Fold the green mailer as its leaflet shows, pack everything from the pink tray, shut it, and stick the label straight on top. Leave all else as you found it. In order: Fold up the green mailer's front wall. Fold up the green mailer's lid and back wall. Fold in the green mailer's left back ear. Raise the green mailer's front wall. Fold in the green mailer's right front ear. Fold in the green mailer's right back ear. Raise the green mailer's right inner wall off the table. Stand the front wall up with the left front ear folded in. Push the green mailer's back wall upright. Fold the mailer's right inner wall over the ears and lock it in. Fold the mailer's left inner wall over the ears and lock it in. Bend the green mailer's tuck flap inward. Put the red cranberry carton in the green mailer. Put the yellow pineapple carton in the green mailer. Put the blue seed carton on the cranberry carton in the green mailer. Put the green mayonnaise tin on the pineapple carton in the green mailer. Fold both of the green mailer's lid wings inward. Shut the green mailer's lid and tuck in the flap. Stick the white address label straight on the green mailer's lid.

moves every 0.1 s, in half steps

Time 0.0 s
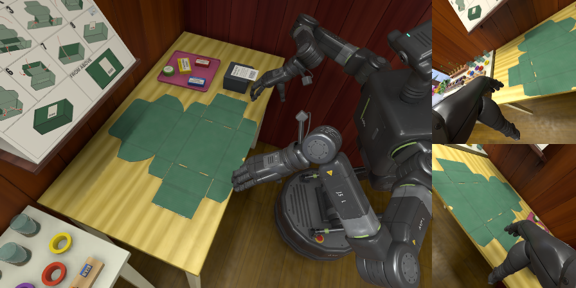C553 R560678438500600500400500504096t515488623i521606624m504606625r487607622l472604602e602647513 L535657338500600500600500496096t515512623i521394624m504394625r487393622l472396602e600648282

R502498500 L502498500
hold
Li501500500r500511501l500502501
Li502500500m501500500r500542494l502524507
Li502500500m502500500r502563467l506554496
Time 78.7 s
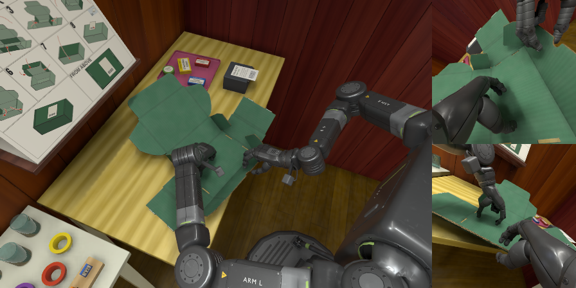C553 R539697370464593503427470562021t515529625i523565626m506566625r490540566l479539560e625653415 L499707378497600503455501411068t516497624i524413625m506414625r490459565l479461558e498657281

Rt500505500i500495500m500496500 Lr500500499l500500499
Rt500505500i500494500m500496500
Rt500505500i500494500m500495500 Lt500495501
Rt500506500i500494500m500495501
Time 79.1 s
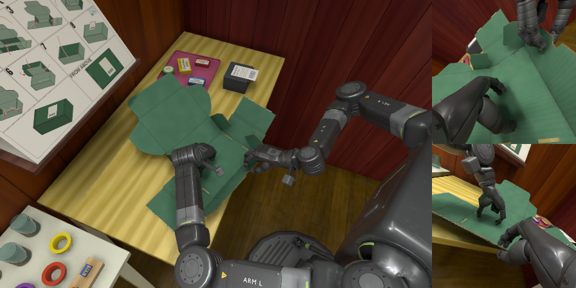C553 R539697370464593503427470562007t515536625i524557626m506560625r490540566l479539560e625654415 L499707378497600503455501411068t515496624i524413625m506414625r490459564l479461557e498657281

Rt500506499i500494499m500495500
Rt500506500i500499500m500495500 Lt500496501r500500501l500500501
Rt500501500m500494500
Rt500507497i499495498m500497498 Lt500495500
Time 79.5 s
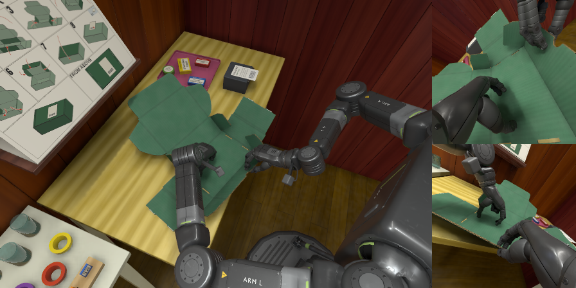C553 R539697370464593503427470562002t515538625i524556626m506556627r490540566l479539560e625654415 L499707378496600502455501411068t515496624i523413625m506414625r490459564l479461558e498657281

R496500502t502519492i498489496m499492495r500500498l500500498 Lt500494500
R487496509498500498500t504530486i497485494m499487492r500500497l501500497 Lr500500499l500500499
R478490518494500494500t504530485i496484493m499486492r500500497
R472490524495500492500m499487493r500500497l501501497 Lt500495501
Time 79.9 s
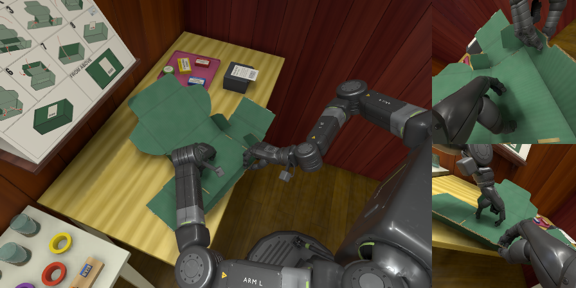C553 R538696372465594502427472562000t515541624i524553625m507555624r490540563l479539557e624652415 L499707378497600503455501411068t515496624i523413625m506414625r490459564l478461558e498657281

R470492526495500492500r500500497
R470498526494500494500r500500497l500500498
R470502526494500494500r500500497l500500498e490482505
R476514518 Lt500496500r500500501l501500501
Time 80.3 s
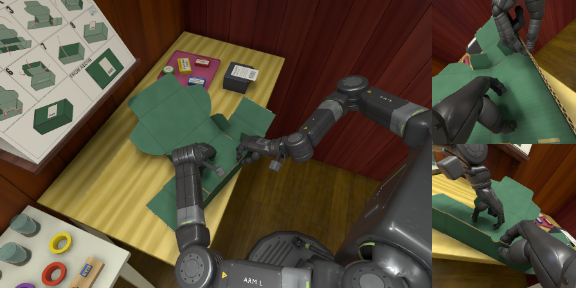C553 R532694377470595498425478563000t515543623i523555626m507555625r490540559l479540554e623648416 L499707378496600503455501411068t515496624i523413625m506414625r490459564l478461557e498657281

R485526511498500496500t504527487i497482492r500501497l500501498 L500526494
R491526507t504528486i497484493l500501498 L500508494
L498480494502500496500
L492440493511492491500
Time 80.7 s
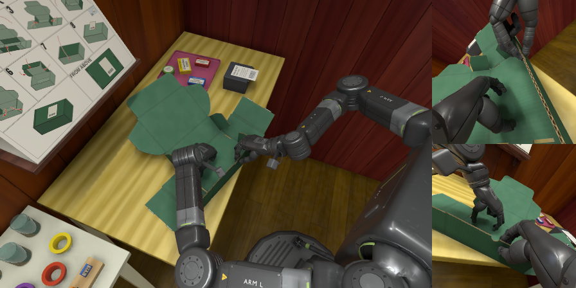C553 R530694377470595497425478563000t516543623i524555626m507555625r490541557l478541552e622648416 L500704377498600504455502411064t515493624i524414625m506414625r490459565l479461558e498657280

Rr499501499l500501499 L487404489519482485500t500500501i500500501m500499500r500500502l500500501
L487394481524478482500t500501500
L486402475525478482500e485484433
Rr500502500 L478432452524478482500e491490411
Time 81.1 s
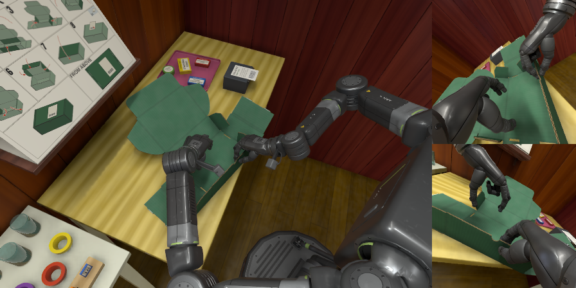C553 R530694377470595497425478563000t516544623i523556626m507555625r490542556l478542551e622648416 L497684373508597521471523407065t515493624i524413626m506413625r490459566l479461559e494654268

L468462425524478482500
L461486405524478480500
L460496397524478482500
L458502394524478482500
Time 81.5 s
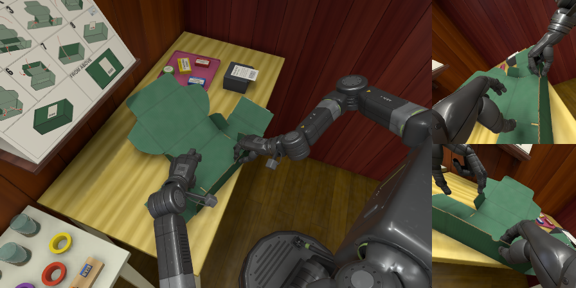C553 R530694377470595497425478563000t516544623i523556626m507555625r490543556l478542551e622648416 L490680354515591539490541409066t515494624i524413626m506413625r490459566l479461559e497654243

L462506399524478482500
L473514406524478482500
L492526417522480482500
L521544437522480482500e556508424
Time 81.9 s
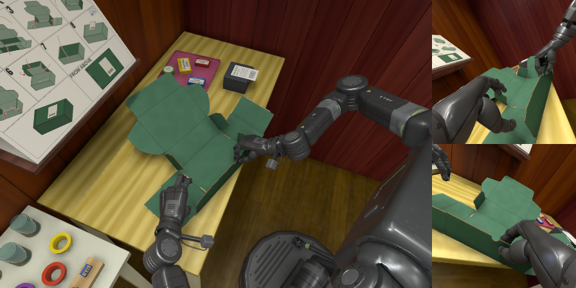C553 R530694377470595497425478563000t516544623i523556626m507555625r490543556l478542551e622648416 L486682337518582555507554416066t515494624i524414626m506413625r490459566l479461559e506652220

L543560457521480484500e565532441
L540552475515484487500
L519526491
hold
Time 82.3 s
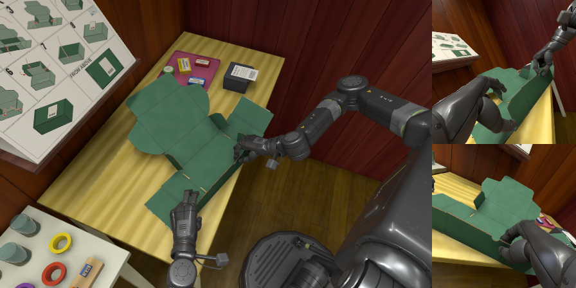C553 R530694377470595497425478563000t516544623i524556626m507555625r490543556l478542551e622648416 L493690331518574565520562424066t515494624i523414626m506413625r490459566l479461559e516658212

hold
hold
L500502502
L501502508
L504500524
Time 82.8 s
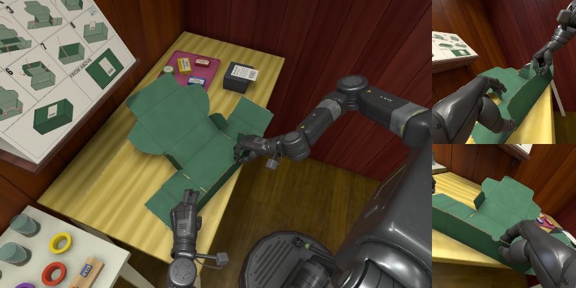C553 R530694377470595497425478563000t516544623i524556626m507555625r490543556l478542551e622648416 L493691332518574565520562424066t515494624i523414626m506413625r490459566l479461559e516658212

L507500541
L511500545
L509502543
L488502545498502498500
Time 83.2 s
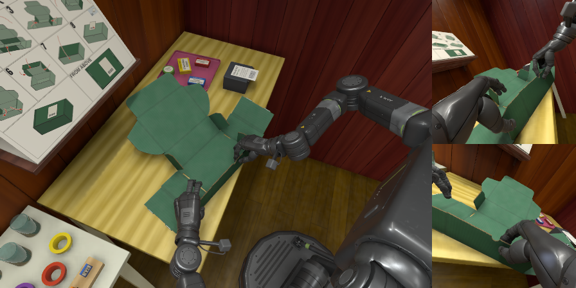C553 R530694377470595497425478563000t516544623i524556626m507555625r490543556l478542551e622648416 L495691340519574565520562424066t515494624i523414626m506413625r490459566l479461559e512659218

L468502550496506498500
L462502555494508498500
L467502558494508498500e469508564
L479502561494508498500t500498501e473506564
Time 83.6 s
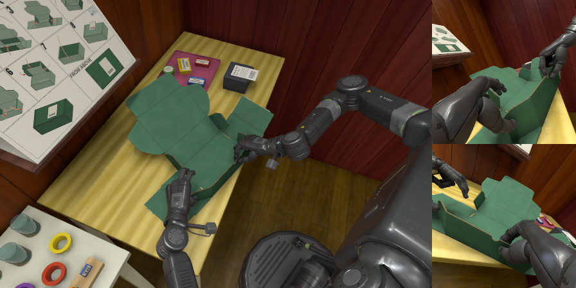C553 R530694377470595497425478563000t516544623i524556626m507555625r490543556l478542551e622648416 L489691351524576561517559421067t516495624i523414626m506413625r490459566l479461559e506662230

L491502563496510498500e477508564
L505504565496510498500
L515504561494508498500t499497500
L526502556494508498500
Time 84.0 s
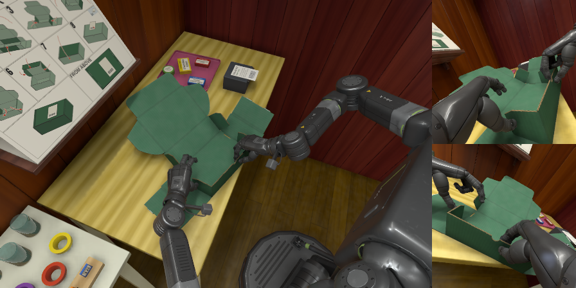C553 R530694377470595497425478563000t516544623i524556626m507556625r490543556l478542551e622648416 L490692363529577556512555418066t516494625i523414626m506413625r490459566l479461559e502663243

L536502551496508498500
L547502542496508498500t499497500
L552500532496508500500
L556498524496508500500
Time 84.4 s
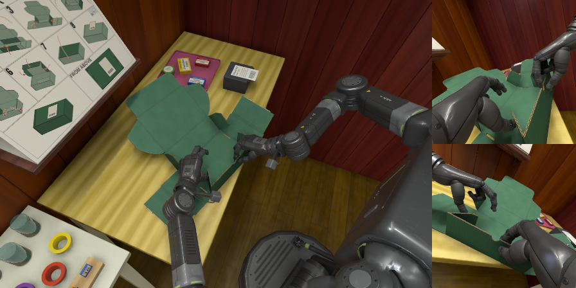C553 R530694377470595497425478563000t516544623i524556626m507556625r490543556l478542551e622648416 L500692371533579552508553415066t514494624i523414626m506413625r490459566l479461559e500663250

L555500520494508498500t500497500e491488517
L552500522494508498500t501497500e490490521
L542500523496506498500e492494521
L525502516t502498500e497498514
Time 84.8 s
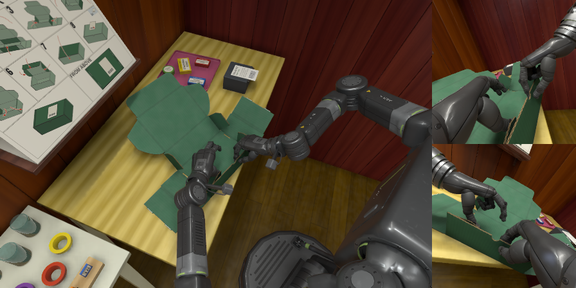C553 R530694377470595497425478563000t516544623i524556626m507556625r490543556l478542551e622648416 L510692374537580548504550414064t514492624i523414626m506413625r490459566l479461559e498661254

Lt502499500
Lt502500500
L492500497
L469500490502496500500t501501500
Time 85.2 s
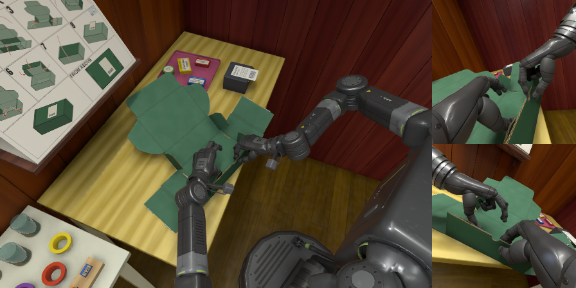C553 R530694377470595497425478563000t516544623i524556626m507556625r490543556l478542551e622648416 L510692375537580548504550414063t515491624i523414626m506413625r490459566l479461559e498661255

L447500482504492502500t501502500
L438500477506490502500
L440500475506492502500t501502500
L446502474504492502500
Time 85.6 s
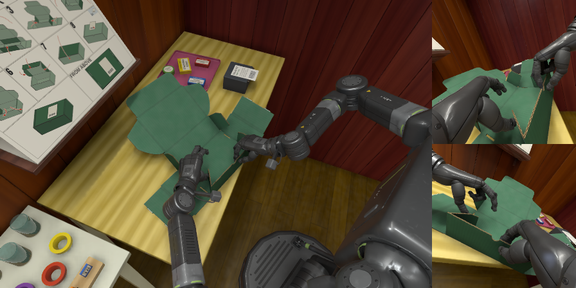C553 R530694377470595497425478563000t516544623i524556626m507556625r490543556l478542551e622648416 L498692370532578553509554416064t516492624i523414626m506413625r490459566l479461559e500663250

L452500472504492502500t500501500
L460500469504492502500
L466500467504494500500
L473500466502494500500
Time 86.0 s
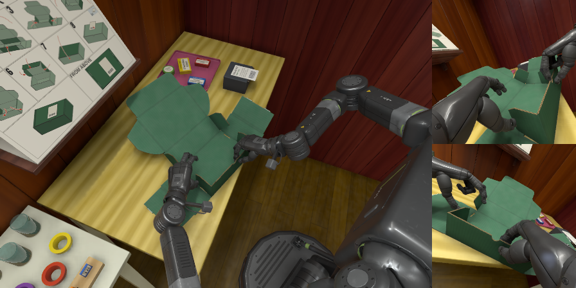C553 R530694377470595497425478563000t516544623i524556626m507556625r490543556l478542551e622648416 L490692363529577557513556418065t516493624i523414626m506413625r490459566l479461559e502664244

L475498466500494496500e500488470
L476490472495490484500e494478473
L477486480492488473500e489474481
L479482484491486467500
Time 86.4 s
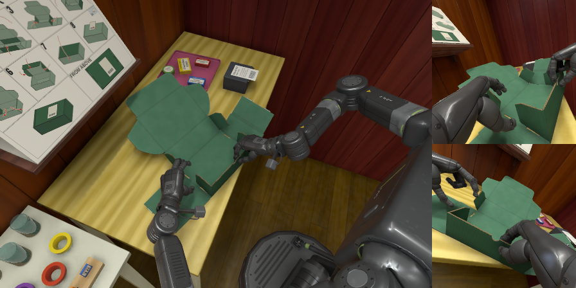C553 R530694377470595497425478563000t516544623i524556626m507556625r490543556l478542551e622648416 L485690357534575557525551418065t516493624i523414626m506413625r490459566l479461559e501660239

L479482484489486465500
L481484488489486465500
L479488490489484465500
L480494496489484465500
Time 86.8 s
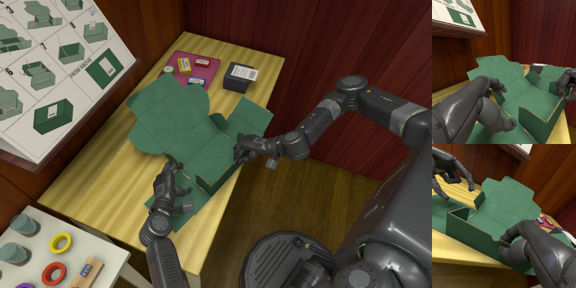C553 R530694377470595497425478563000t516544623i524556626m507556625r490543556l478542551e622648416 L482686354546569556545536418065t516493624i523414626m506413625r490459566l479461559e499655237

L480496500489486465500
L481502507489486465500
L481504513489486467500
L480510519489486467500
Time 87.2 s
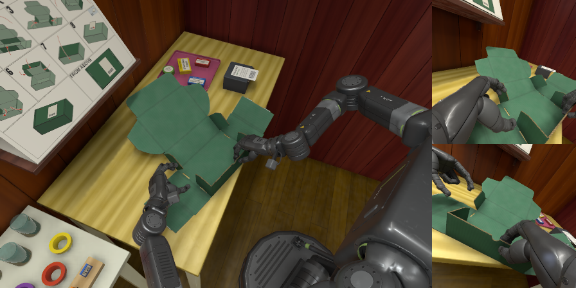C553 R530694377470595497425478563000t516544623i524556626m507556625r490543556l478542551e622648416 L478686355557560556560516422065t516493624i523414626m506413625r490459566l479461559e497653239

L482514523489486465500
L482516525489484465500
L482514527489484467500
L482516527489486467500
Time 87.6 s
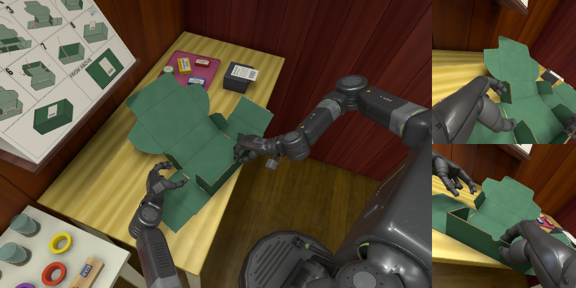C553 R530694377470595497425478563000t516544623i524556626m507556625r490543556l478542551e622648416 L475689359564551558569497427065t516493624i523414626m506413625r490459566l479461559e496653245

L482516525489486465500e491496533
L482518525489484465500e491494533
L482516525489484467500
L484516527489486467500
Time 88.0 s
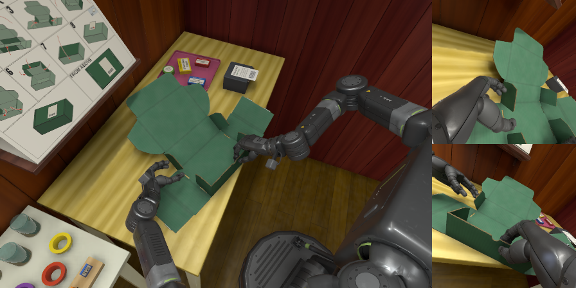C553 R530694377470595497425478563000t516544623i524556626m507556625r490543556l478542551e622648416 L472692364569538562572474436065t516493624i523414626m506413625r490459566l479461559e494652252

L482516525489486467500
L482518525489486465500
L484516525489484465500
L484516525489484467500
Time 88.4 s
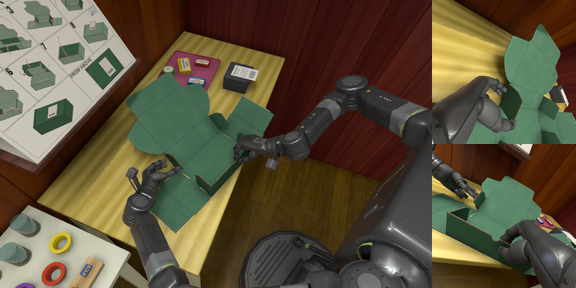C553 R530694377470595497425478563000t516544623i524556626m507555625r490543556l478542551e622648416 L468695369570526566569451446065t516493624i523414626m506413625r490459566l479461559e494653260

L486514521490486471500
L491508513495492484500
L496502506498498494500
hold
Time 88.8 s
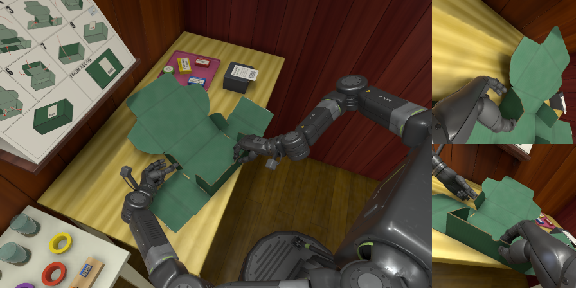C553 R530694377470595497425478563000t516544623i524556626m507556625r490543556l478542551e622648416 L466696372569519570565440453065t516493624i523414626m506413625r490459566l479461559e494653265

hold
Lt497511500i497493500m498488500
Lt497512500i497494500m498487500
Lt497518498i498494500m499487500
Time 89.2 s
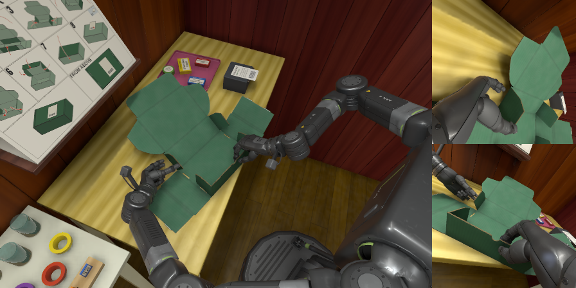C553 R530694377470595497425478563000t516544623i524556626m507556625r490543556l478542551e622648416 L466696372569519570564440452081t513502625i521408626m504403625r490459566l479461559e494653265

Lt497519495i500495500m500492500
Lt498518493m500494500
Lt498515493i500495499
Lt499510494i500495499
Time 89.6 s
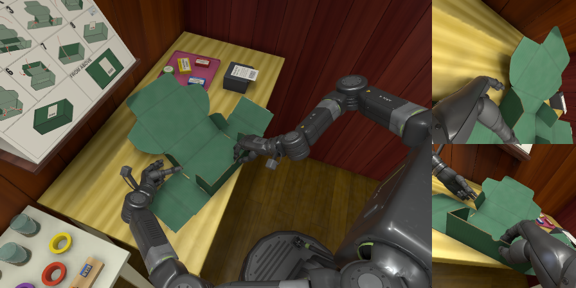C553 R530694377470595497425478563000t516544623i524556626m507556625r490543556l478542551e622648416 L466696372569519570565440452096t510526617i521401625m504394625r490459566l479461559e494653265

Lm500499500
Li500497500
Li500498500
Li500496499
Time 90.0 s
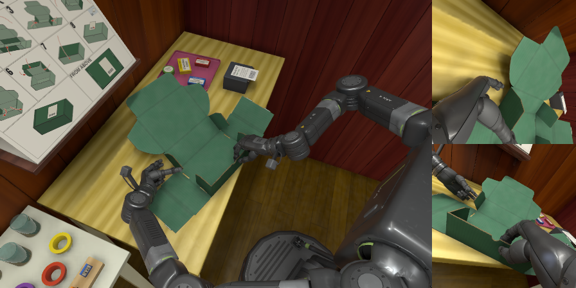C553 R530694377470595497425478563000t516544623i524556626m507556625r490543556l478542551e622648416 L466696372569519570565440452096t510530614i521397625m504394625r490459566l479461559e494653265

Li500494498
hold
hold
L500502502
hold
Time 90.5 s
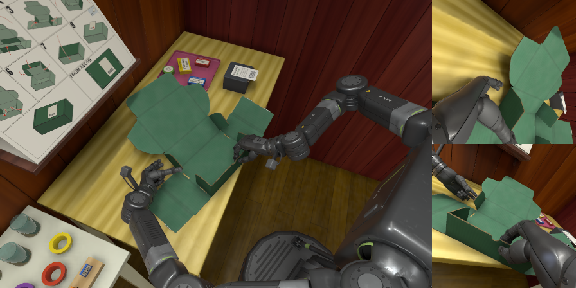C553 R530694377470595497425478563000t516544623i524556626m507556625r490543556l478542551e622648416 L466696372569519570565440452096t510530614i521391623m504394625r490459566l479461559e494653265

L500502502
hold
hold
L511500517
L524500532
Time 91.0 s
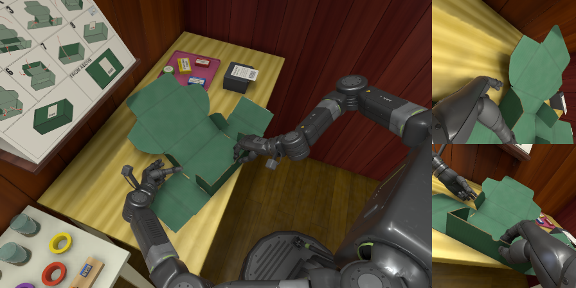C553 R530694377470595497425478563000t516544623i524556626m507556625r490543556l478542551e622648416 L468696374569519570565440452096t510530614i521391623m504394625r490459566l479461559e494654266

L533500541
L533498535
L531490512505500508500e495492484
L529480490511500515500
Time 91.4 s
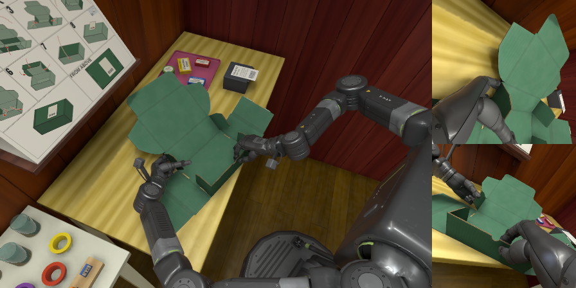C553 R530694377470595497425478563000t516544623i524556626m507555625r490543556l478542551e622648416 L474695379568520570567444451096t510530614i521390623m504394625r490459566l479461559e494653267

L530480478516500521500
L530484478520500526500i501502501
L530490476520500528500i501503501
L532494476520500528500i501504501
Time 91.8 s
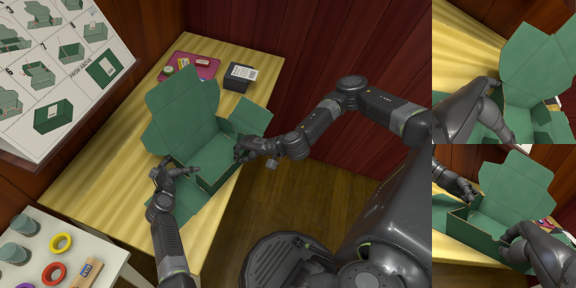C553 R530694377470595497425478563000t516544623i524556626m507555625r490543556l478542551e622648416 L480693374565523573574461446096t510530614i521391623m504394625r490459566l479461559e495655255

L530498478522500528500i501504501
L528504480522502528500i501505502
L519508485522502526500i500505502
L513512493520500524500i500506502
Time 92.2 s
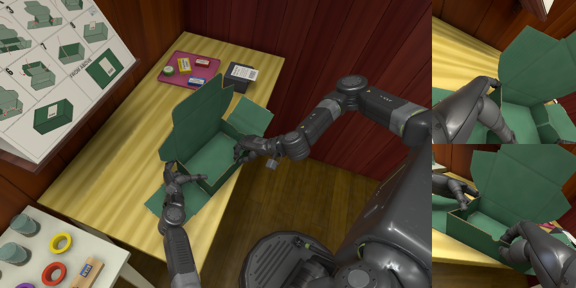C553 R530694377470595497425478563000t516544623i524556626m507555625r490543556l478542551e622648416 L485693370560523577580488441096t513530614i521395624m504394625r490459566l479461559e501664248

L506512496513500515500t500499501i500506502
L504510500505500508500t496497502
Lt494496502i501505502
Lt492496502i502502501
Rt502520491i498487495m499490495 Lt490498500i502499500
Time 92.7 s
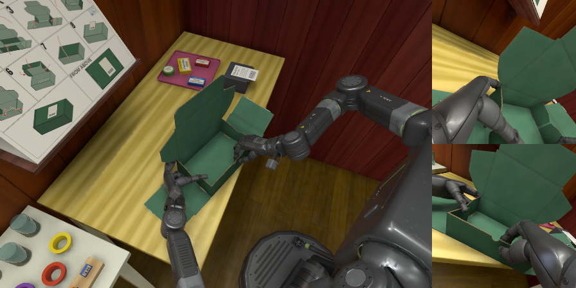C553 R530694377470595497425478563000t516544623i524556626m507556625r490543556l478542551e622648416 L485694369559524578581493441096t520528616i521394624m504394625r490459566l479461559e505669247

R502520502t501507497i499495498m499496498 L506510502t488500499i502496499
R500514502500500498500t500499500i499500500m500501500 L506512502
R500510502t500498500i499501500m500501500 Lt488502497i499498499
R500506502500500500500t500498500i500501500m500501500 Lt485502497
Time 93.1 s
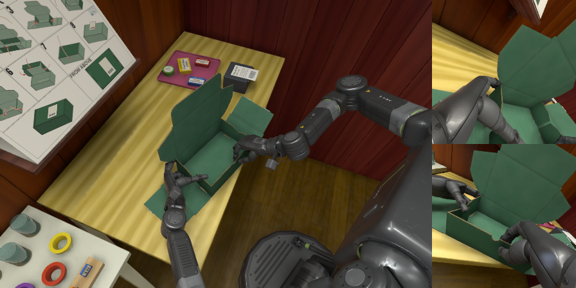C553 R530695377470595497425478563000t516543623i524558626m507558625r490543556l478542551e622648416 L485694370559523578581493441096t520529615i522390622m504394625r490459566l479461559e505669247

R500502500t500498500i500502500m500502500 Lt483501497i497504501
R500494500t500493501i500506500m500505500r500499501l500499501 Lt481499498i497505502
R502470502t499484501i500510499m500511500r500500503 Lt480497498i498505502
R506444506t499480501i500513499m500515500r500499504l501498505e503468512 Lt480496499i500506502
